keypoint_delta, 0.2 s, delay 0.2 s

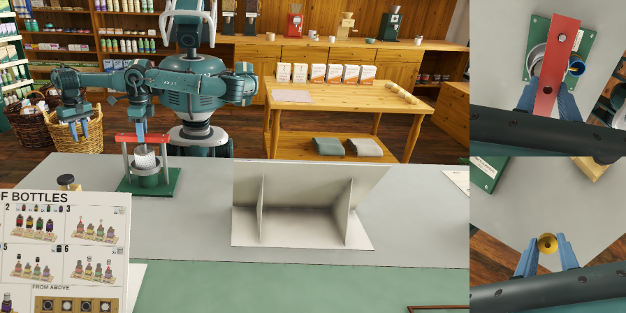R -557 527 1105, 0 100 0, -63 0 -77, 29. L -303 482 1023, -1 100 0, 1 0 100, 30. Base. Camera 688, 1 47 88, 100 -3 0

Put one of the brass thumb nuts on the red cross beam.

R500500500482500477518500522 L500515500500501470500501530 B500500500
